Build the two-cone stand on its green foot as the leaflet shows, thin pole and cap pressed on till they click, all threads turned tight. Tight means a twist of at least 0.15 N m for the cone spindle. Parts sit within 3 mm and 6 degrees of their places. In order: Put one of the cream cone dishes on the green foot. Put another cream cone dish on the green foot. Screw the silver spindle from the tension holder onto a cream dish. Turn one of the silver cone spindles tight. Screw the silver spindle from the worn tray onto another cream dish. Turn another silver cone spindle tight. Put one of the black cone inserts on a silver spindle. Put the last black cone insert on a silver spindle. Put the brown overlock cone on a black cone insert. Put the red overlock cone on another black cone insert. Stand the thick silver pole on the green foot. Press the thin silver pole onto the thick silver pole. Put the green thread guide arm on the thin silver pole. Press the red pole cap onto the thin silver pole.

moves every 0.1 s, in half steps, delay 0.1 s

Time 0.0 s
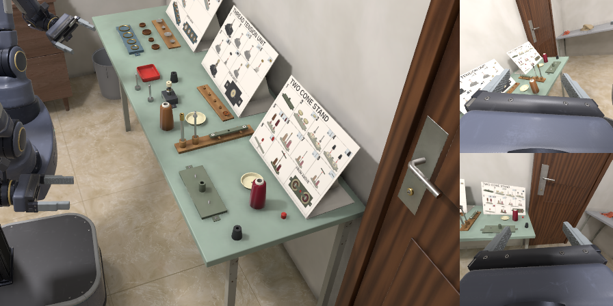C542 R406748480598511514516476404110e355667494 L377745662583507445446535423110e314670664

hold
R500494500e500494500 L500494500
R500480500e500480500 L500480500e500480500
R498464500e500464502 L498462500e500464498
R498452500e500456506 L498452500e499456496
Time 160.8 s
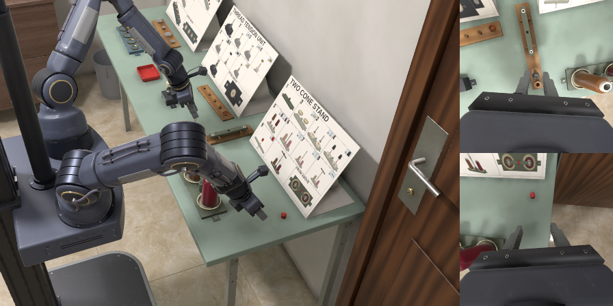C542 R531797511542587528555501416059e480684455 L479788616534594505514500401020e409673622

hold
hold
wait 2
L496486499
L496470499
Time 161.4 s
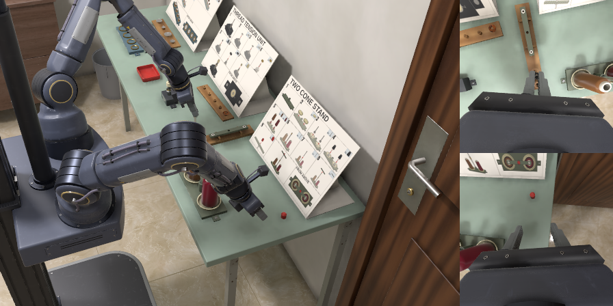C542 R531797511542587528555501416059e480684455 L479788616534594505514500401007e409673622

L499444496500502500500
L500424485500504500500
L502414466500506500500
L505416446500508500500
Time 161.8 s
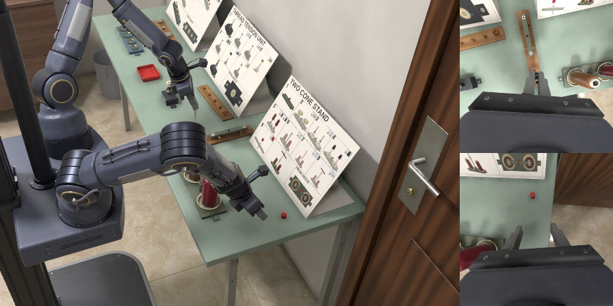C542 R531797511542587528555501416059e480684455 L479778614534594504513500401007e402669621

L510424428500510500500
L509432416500510500500
L510438410500510500500
L511442406500510500500
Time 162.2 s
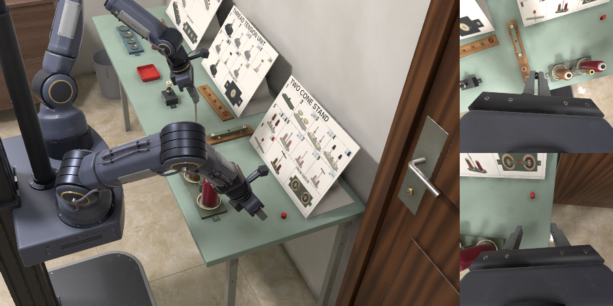C542 R531797511542587528555501416059e480684455 L480761600534594502506500400007e397663615

L512442404500510500500
L510444403500512500500
L510446403498512500500
L510454403498510500500
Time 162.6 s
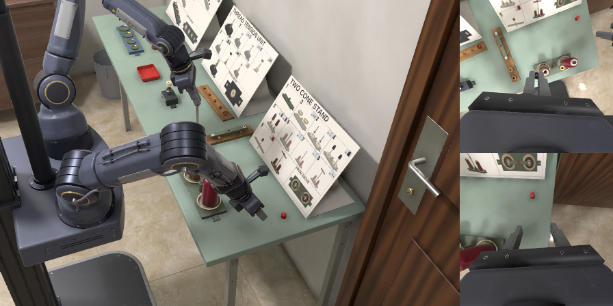C542 R531797511542587528555501416059e480684455 L483749579534594500498501400007e398660609

L510472412500510500500
L507492421500512500500
L505508448498510500500
L501514473
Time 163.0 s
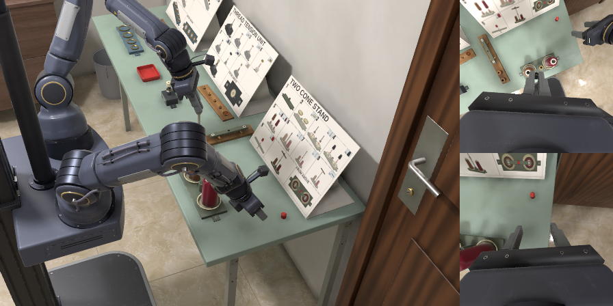C542 R531797511542587528555501416059e480684455 L485743560534594497490501401007e405660604

L498510491500502500500
L497504497
hold
hold
